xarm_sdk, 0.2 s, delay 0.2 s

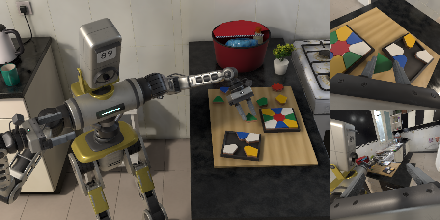R 334 -217 1314, -4 99 -9, 100 5 3, 110. L 203 606 911, 71 3 -71, 3 -100 0, 44. Base. Camera 1400 -375 2131, -72 34 -61, 47 88 -7
right.set_servo_cartesian([333.5, -217.1, 1314.5, 163.6, -84.4, 109.0])
right.set_gripper_position(850)
left.set_servo_cartesian([203.3, 606.3, 910.7, -179.7, -45.1, 1.7])
left.set_gripper_position(341)
base.move(0.0, 0.0, 0.0)

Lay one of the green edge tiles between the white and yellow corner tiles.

left.set_servo_cartesian([249.4, 580.9, 908.6, -179.9, -45.1, -16.3])
left.set_gripper_position(256)
